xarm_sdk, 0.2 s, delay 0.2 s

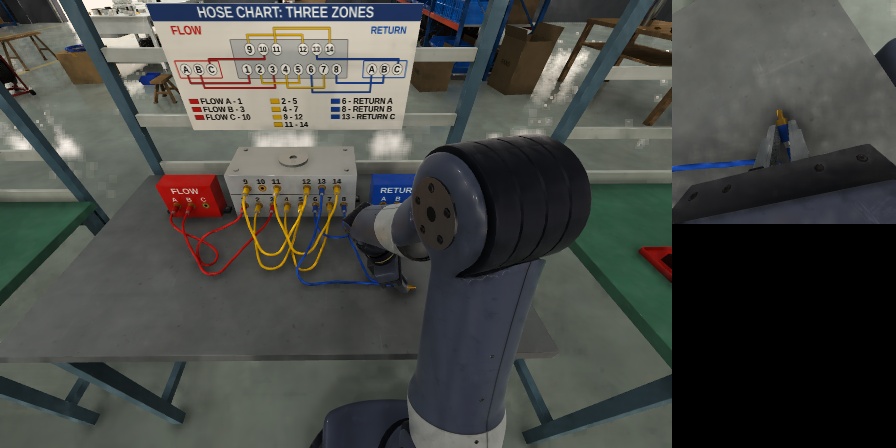R 401 -13 16, -7 -49 -87, -99 13 0, 15. Base. Head 0 44. Camera 23 153 585, 72 0 -69, 0 -100 0
arm.set_servo_cartesian([400.9, -13.2, 16.5, 179.8, -29.4, -97.4])
arm.set_gripper_position(119)
base.move(0.0, 0.0, 0.0)
head.move(-0.1, 43.6)

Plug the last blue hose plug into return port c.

arm.set_servo_cartesian([403.7, -14.3, 45.1, 179.7, -29.5, -96.3])
arm.set_gripper_position(0)
base.move(0.0, -0.2, 0.0)
head.move(-0.2, 43.7)
